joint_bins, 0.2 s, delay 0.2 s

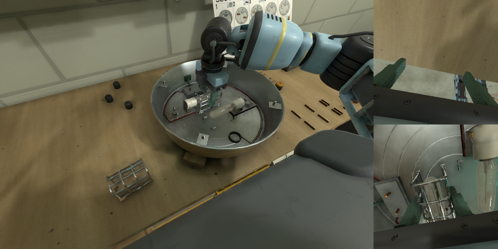R joints 116 50 -86 97 -92 91 -45, 537 -281 38, 0 1 -100, -100 -4 0, 49. L joints 42 100 3 128 108 -96 38, 342 412 149, 0 -1 -100, 0 -100 1, 110. Torso joints 378. Base. Head -26 52. Camera 193 -33 413, 56 -27 -78, -43 -90 0

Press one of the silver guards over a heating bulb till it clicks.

125 128 127 127 126 125 128 90 125 129 130 127 128 129 128 255 128 128 128 128 128 128
